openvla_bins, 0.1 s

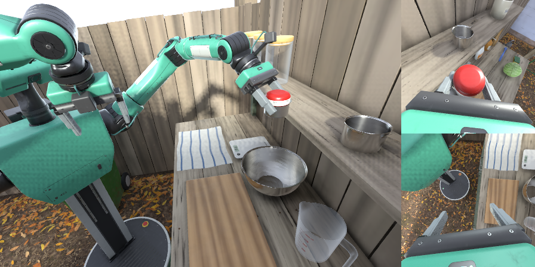R -241 -25 459, -1 64 77, 93 -28 25, 104. L 209 -77 499, 55 81 -18, -77 42 -49, 62. Camera 688, -11 -84 -53

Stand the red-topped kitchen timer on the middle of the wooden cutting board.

141 144 134 139 139 138 234 113 141 135 128 128 128 137
